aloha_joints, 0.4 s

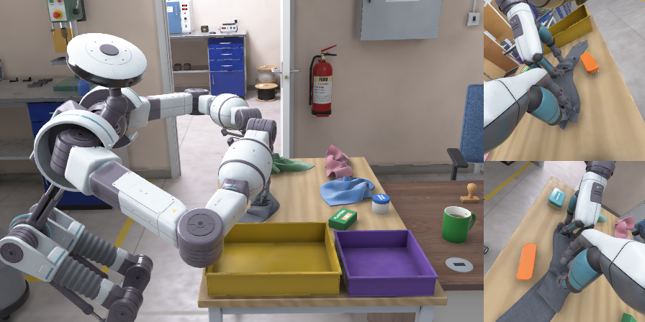R joints 104 36 -62 114 82 -88 -6, 635 -21 52, -5 -24 -97, 20 95 -25, 31, tips 21 32 153, 30 83 155, 6 83 155. L joints 111 60 -78 123 88 -57 -8, 622 119 22, 0 0 -100, -37 93 0, 0, tips 19 -46 153, 32 -61 154, 6 -64 154. Torso joints 277. Base. Camera 621 -1490 757, -3 93 -37, 100 2 -3
[1.941, 1.045, -1.355, 2.147, 1.536, -0.989, -0.132, 0.00, 0.019, -0.046, 0.153, 0.032, -0.061, 0.154, 0.006, -0.064, 0.154, 1.820, 0.626, -1.076, 1.995, 1.424, -1.536, -0.102, 0.26, 0.021, 0.032, 0.153, 0.030, 0.083, 0.155, 0.006, 0.083, 0.155, 0.277, 0.000, 0.000, 0.000]

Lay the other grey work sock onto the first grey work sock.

[1.939, 1.044, -1.357, 2.147, 1.533, -0.988, -0.132, 0.00, 0.024, -0.075, 0.141, 0.028, -0.044, 0.146, 0.007, -0.057, 0.150, 1.789, 0.748, -1.017, 2.095, 1.436, -1.465, -0.020, 0.26, 0.022, 0.032, 0.153, 0.030, 0.084, 0.155, 0.006, 0.084, 0.154, 0.277, 0.000, 0.000, 0.000]
